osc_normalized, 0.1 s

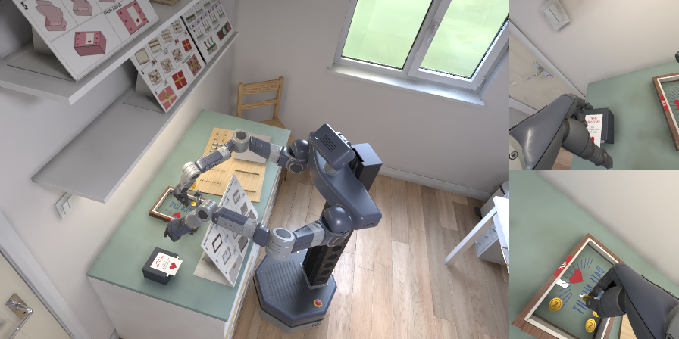R 642 -220 76, -28 18 -94, 78 -53 -34, 0, tips 16 38 125, 17 50 125, 6 45 62, -10 43 55, -22 41 51. L 692 43 202, 1 -14 -99, -100 8 -2, 64, tips 15 7 125, 15 -101 125, 6 -44 74, -9 -40 66, -21 -40 60. Base. Camera 694 877 1422, -24 -67 -70, -96 25 9

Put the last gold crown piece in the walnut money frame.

[0.032, 0.071, -0.001, 0.009, 0.018, -0.006, 1.00, 0.000, 0.000, 0.000, 0.000, 0.000, 0.000, 0.000, 0.000, 0.000, 0.000, 0.000, 0.000, 0.000, 0.000, 0.000, 0.001, 0.002, -0.001, 0.000, 0.000, 0.000, -0.32, 0.000, 0.000, 0.000, 0.000, 0.000, 0.000, 0.000, 0.000, 0.000, 0.000, 0.000, 0.000, 0.000, 0.000, 0.000, 0.000, 0.000, 0.000]
